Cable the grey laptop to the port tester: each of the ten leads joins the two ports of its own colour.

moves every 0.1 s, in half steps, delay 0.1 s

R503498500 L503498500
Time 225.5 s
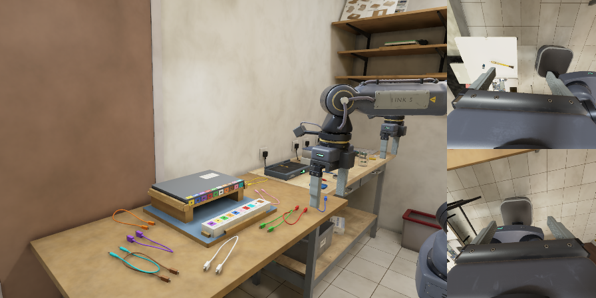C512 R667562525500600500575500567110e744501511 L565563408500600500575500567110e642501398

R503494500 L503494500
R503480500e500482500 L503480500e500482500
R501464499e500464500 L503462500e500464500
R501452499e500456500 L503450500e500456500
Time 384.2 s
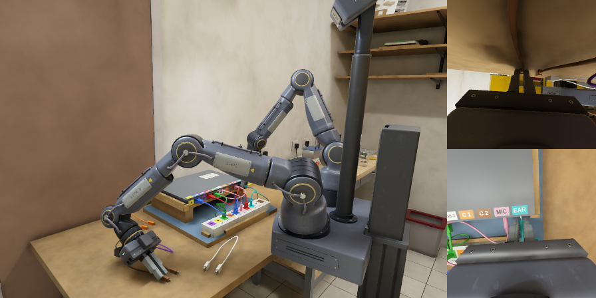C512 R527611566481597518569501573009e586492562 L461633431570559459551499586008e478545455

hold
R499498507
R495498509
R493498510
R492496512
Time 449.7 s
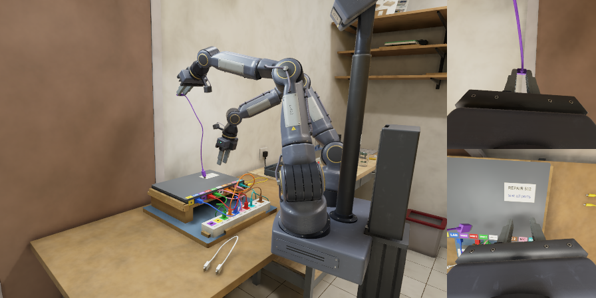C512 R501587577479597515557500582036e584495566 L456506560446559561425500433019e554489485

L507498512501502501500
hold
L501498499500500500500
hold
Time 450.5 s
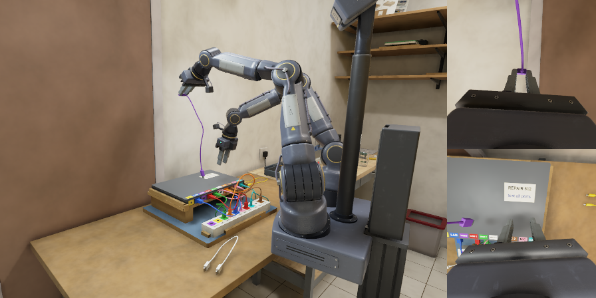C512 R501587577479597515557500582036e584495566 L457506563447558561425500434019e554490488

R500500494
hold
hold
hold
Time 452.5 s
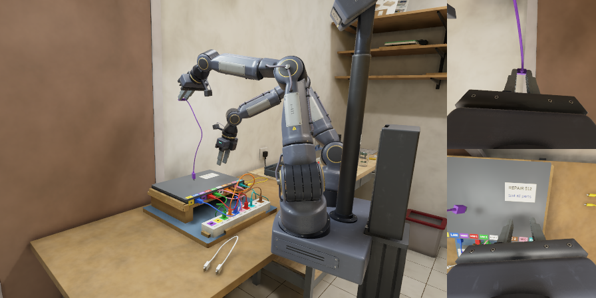C512 R501587576479597515557500582036e583495566 L458513554451562561422498438019e555487483

L514578395480520489500
L512582393478520491500
L514588398477520489500
R497498494500504500500 L514588403477522489500
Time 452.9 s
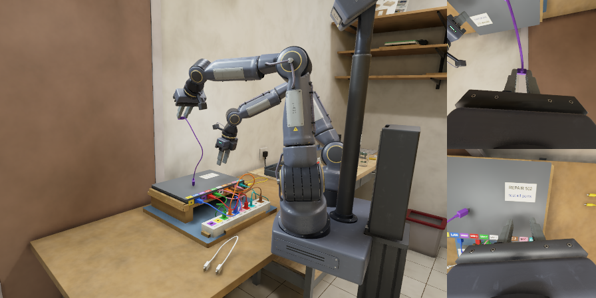C512 R501587576479597515557500582036e583495566 L460531532464574557413496451019e554482467

R477498475500522500500 L512596405476524488500
R452498449500544500500 L511600409474524487500
R430500429500562500500 L510600413473526488500
R415500415500574500500 L511600418473526488500e461512521
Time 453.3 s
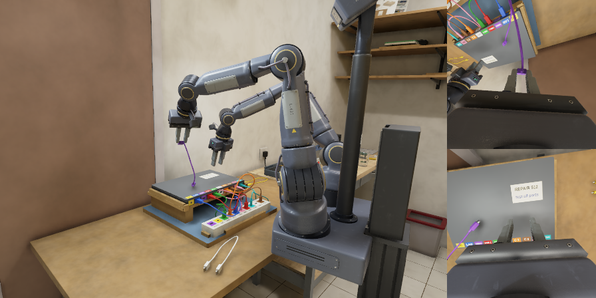C512 R493587569483597519575500566036e577496562 L463553511481586547405497468019e547481460

R412498410500578500500 L509582432478522491500e469514536
R415498412501578501500 L508560450483516492500
R431498427501564501500 L507536469489510495500
R449498444500548503500 L506520481494506497500
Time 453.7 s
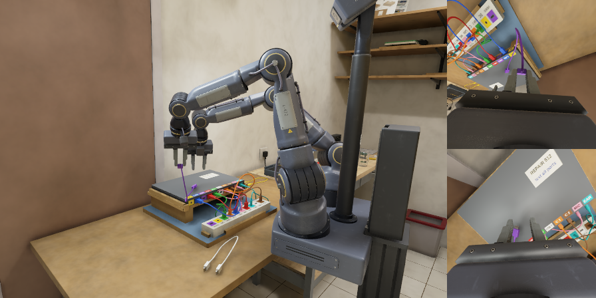C512 R474587550497597526599499515036e554508543 L464569498494593535401500484019e540484465

R469496466500530503500
R485498481499516501500
R496498493499508501500 L503498503
hold
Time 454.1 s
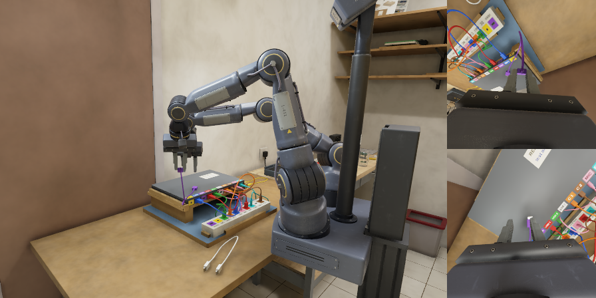C512 R467587543502597526600500494036e544520534 L464571496495594534401500485019e539484465

L503498500
hold
hold
hold
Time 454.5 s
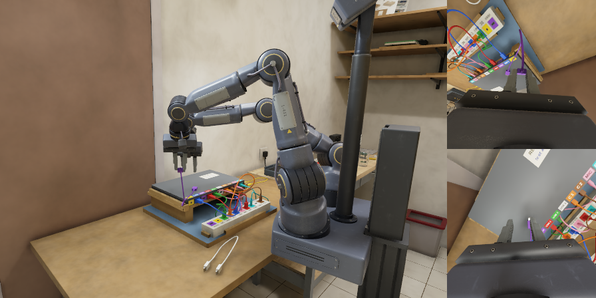C512 R467587543502597526600500493036e544520534 L464571496495594534401500485019e539484465

R504498504 L504496501
R503498506 L506496500
hold
hold
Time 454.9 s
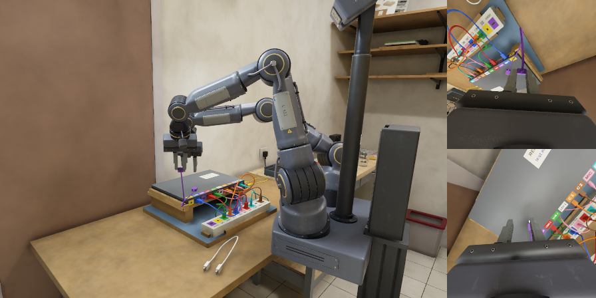C512 R467587543502597526600500494036e544520534 L465571496495594534401500485019e539484465

hold
hold
R514518485500502500500 L502498489
R524540468500504500500 L504498479
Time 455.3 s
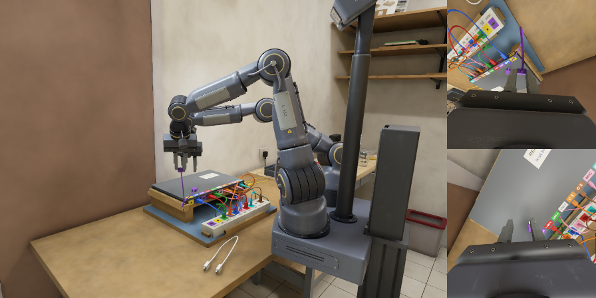C512 R467587543502597526600500493036e544520534 L464571496495594534401500485019e539484465

R530556457500506500500 L503498476e499500499
R528560455500506500500 L502498480e499502507
R522556471500504500500 L501498490
R511540488e493512502 L503498497
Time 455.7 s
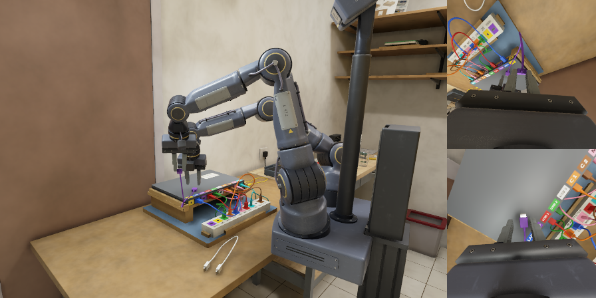C512 R473600534503597526599500489036e545519531 L464571491495594534401500485019e539484464

R504522498
R503510500
hold
R503500500
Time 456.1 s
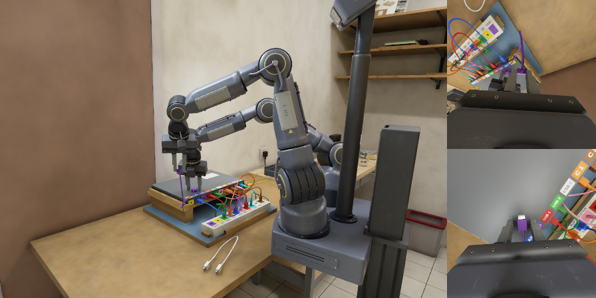C512 R473605533503597526599500489036e544520531 L464571491495594534401500485019e539484464

R504498501500500500464
hold
R501498501
hold
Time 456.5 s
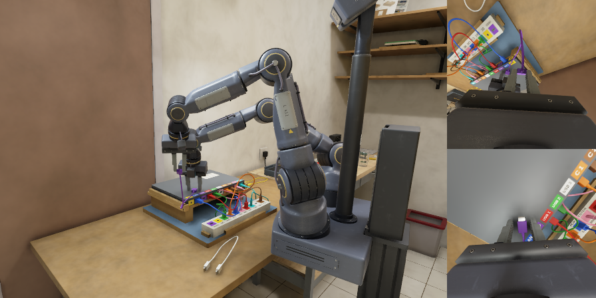C512 R473605533503597526599500489036e544520531 L464571491495594534401500485019e539484464

hold
hold
hold
hold
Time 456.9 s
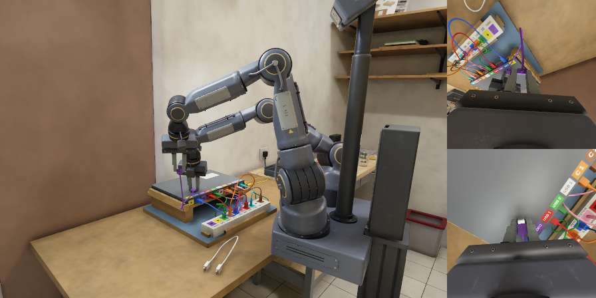C512 R473605533503597526599500489019e544520531 L464571491495594534401500485019e539484464

hold
hold
R503498500500500500510
R504498501500500500506
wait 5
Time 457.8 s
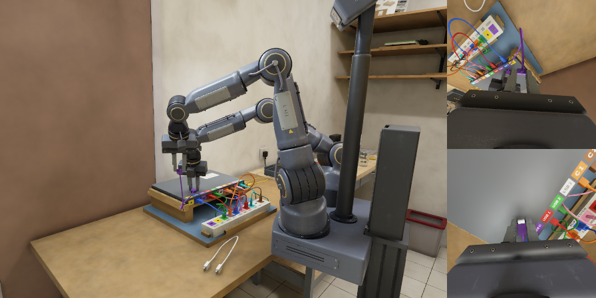C512 R473605533503597526599500489019e544520531 L464571491495594534401500485019e539484464

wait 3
R503496500
R503492500
R503490500500500500497
hold
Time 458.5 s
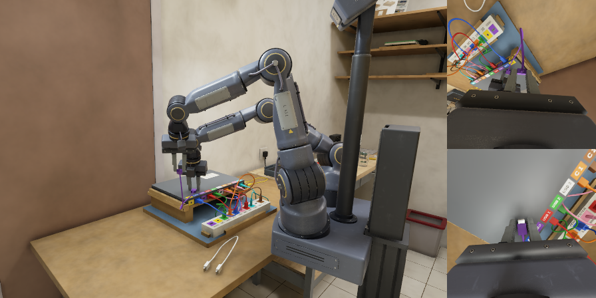C512 R473604533503597526599500489025e544520531 L464571491495594534401500485019e539484464

hold
R503498500501500501497
hold
R503498500500500500497
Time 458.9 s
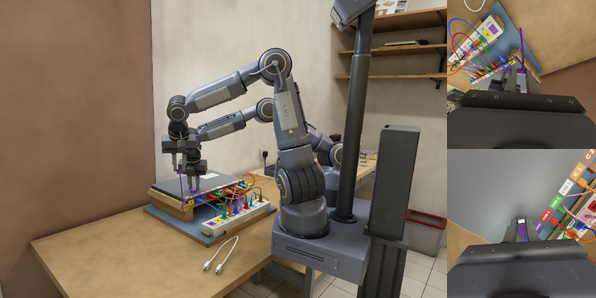C512 R473604533503596526599500489020e544520531 L464571491495594534401500485019e539484464

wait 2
R503500503
R504502501
R504504501
R503508500
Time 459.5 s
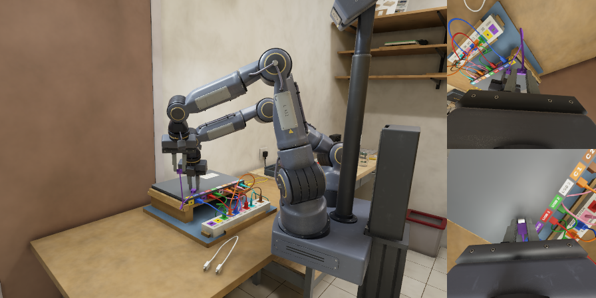C512 R473604533503596526599500489019e544520531 L464571491495594534401500485019e539484464

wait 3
R504508501500500500490
R504508501500500500490
R504508501500500500490
hold
hold
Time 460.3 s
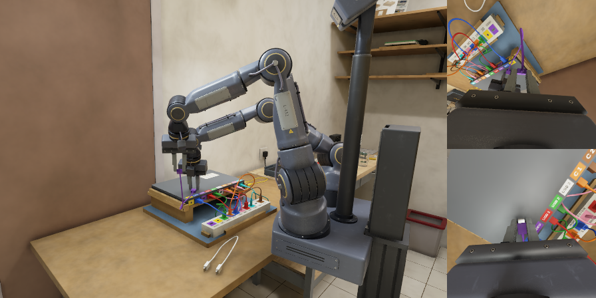C512 R473604533503596526599500489019e544520530 L464571491495594534401500485019e539484464

hold
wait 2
R502488504500494500500 L514506494503480494500
R497472509500484500500 L526514486505460489500
R491474516499468501500 L536518482508444486500
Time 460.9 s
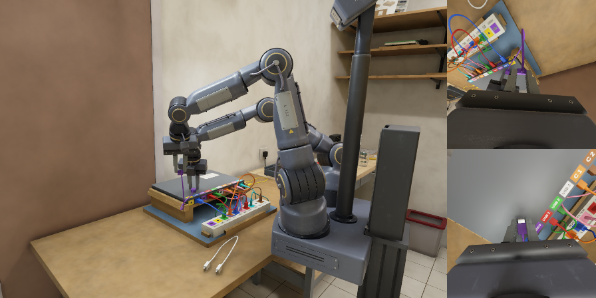C512 R473602534502596526600500493019e544520531 L466572490494594535403504475019e540484464

R487488520500456500500 L542522479509434481500
R484496523500452500500 L546526477511430480500
R484498523500452500500 L543526477511430480500e533498520
R485498522500450500500 L543524477511430480500
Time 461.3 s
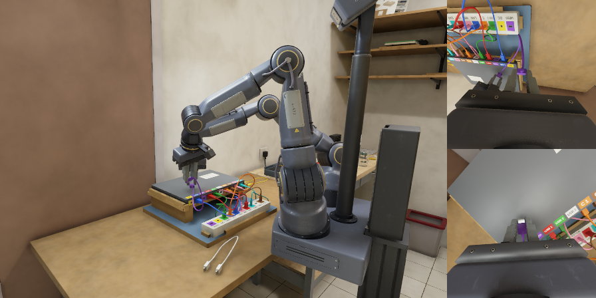C512 R469600538494597525597500525019e546517535 L474578485489592538429519433019e547482463

R485500522499450501500 L543524477511430480500
R485498522499450501500 L542524479512430478500
R487498520500454500500 L539524482512432478500
R488498516500462500500 L538524483513430477500
